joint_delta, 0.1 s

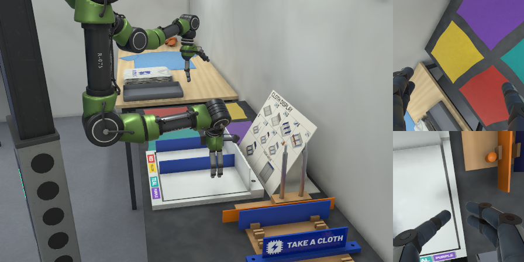R joints 8 -12 104 34 -83 102, 407 -216 129, -2 -8 -100, -38 -92 8, 22, tips 0 -20 146, 12 19 147, -12 19 147. L joints 19 41 60 0 -110 -1, 714 438 294, 48 15 -87, -82 -27 -50, 126, tips 0 75 145, 12 -74 147, -12 -74 147. Torso joints 837. Base. Camera -207 -1196 795, 44 80 -41, 87 -49 -2

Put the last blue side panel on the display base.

R610545461510431420501t500499500i500500500m500500500 L500500499500500500500 B500500500
